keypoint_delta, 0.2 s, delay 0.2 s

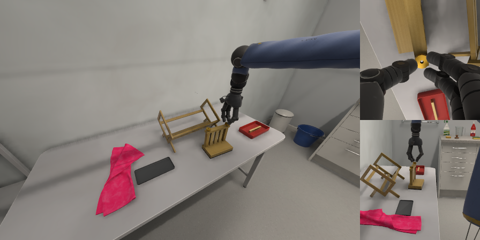R 297 399 624, 0 100 0, -18 0 98, 12, tips 0 -16 176, 15 20 180, -15 18 180. Base. Camera 596, 0 54 84, 100 0 0

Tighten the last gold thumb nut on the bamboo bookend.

R500498500502501496499501505t500496500i500499498m500501498 B500500500
